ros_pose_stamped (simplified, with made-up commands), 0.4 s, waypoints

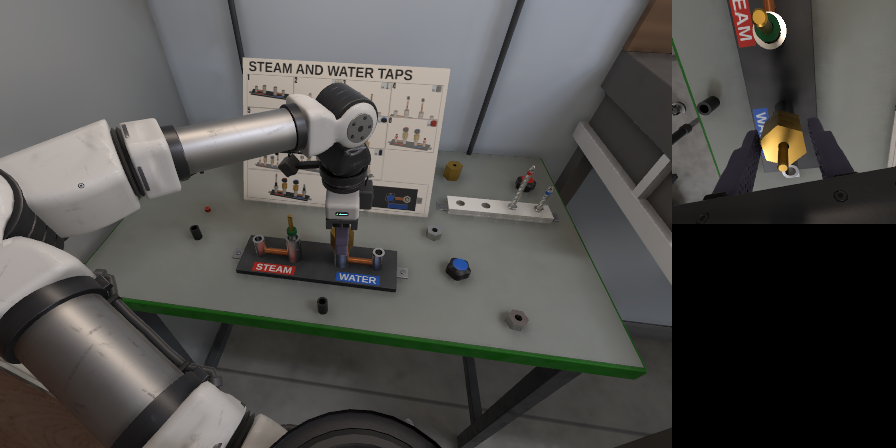R 633 59 89, 0 0 -100, 99 11 0, 47. Base. Head 8 46. Camera 250 12 516, 69 10 -72, 15 -99 0
pose: {position: {x: 0.6332, y: 0.0587, z: 0.0885}, orientation: {x: -0.668, y: -0.744, z: 0.000, w: 0.001}}
gripper: {position: 0.0473}
base: {forward: 0.0000, left: 0.0000, turn_left: 0.000}
head: {pan: 0.148, tilt: 0.801}

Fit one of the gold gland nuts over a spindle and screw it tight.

pose: {position: {x: 0.6330, y: 0.0584, z: 0.0887}, orientation: {x: -0.668, y: -0.744, z: 0.000, w: 0.001}}
gripper: {position: 0.0293}
base: {forward: -0.0001, left: 0.0000, turn_left: 0.000}
